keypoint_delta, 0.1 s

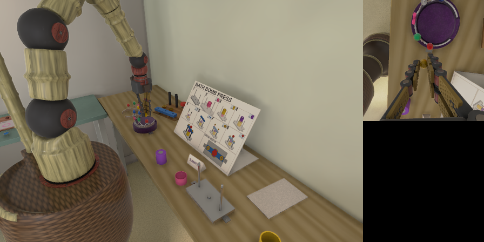R -209 545 1049, 0 100 0, 72 0 69, 15. Base. Camera 687, -2 50 87, 100 3 0

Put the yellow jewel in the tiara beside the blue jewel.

R462500544509500513486500493 B500500500
